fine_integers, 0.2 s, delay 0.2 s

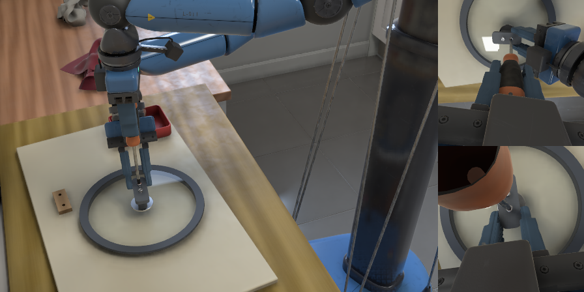R 526 -219 65, 29 51 -81, 87 -50 0, 26. L 535 -205 217, 0 1 -100, -63 -78 0, 29. Base. Camera 972 492 801, -54 -57 -62, -72 69 -1
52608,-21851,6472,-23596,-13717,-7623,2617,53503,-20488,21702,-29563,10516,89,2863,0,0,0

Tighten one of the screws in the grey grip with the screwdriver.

52692,-21895,6410,-23594,-13710,-7612,6,53628,-20591,21363,-22728,21782,-63,1944,-2,-1,-1
